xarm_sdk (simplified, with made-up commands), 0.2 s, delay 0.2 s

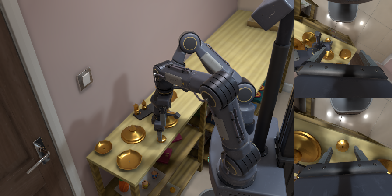R 436 -107 831, 0 0 -100, -5 100 0, 70. L 375 26 1100, 0 0 -100, 0 100 0, 110. Base. Camera 156 971 1970, 24 -74 -62, -97 -24 -7
right.set_servo_cartesian([435.8, -107.0, 831.3, 180.0, -0.1, -177.4])
right.set_gripper_position(541)
left.set_servo_cartesian([375.2, 25.8, 1100.3, 179.9, -0.1, -180.0])
left.set_gripper_position(850)
base.move(0.0, 0.0, 0.0)

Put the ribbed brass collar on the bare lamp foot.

right.set_servo_cartesian([437.2, -108.4, 808.0, 180.0, -0.1, -177.4])
left.set_servo_cartesian([375.3, 25.8, 1100.2, 179.9, -0.1, -180.0])
base.move(-0.2, 0.2, 0.0)
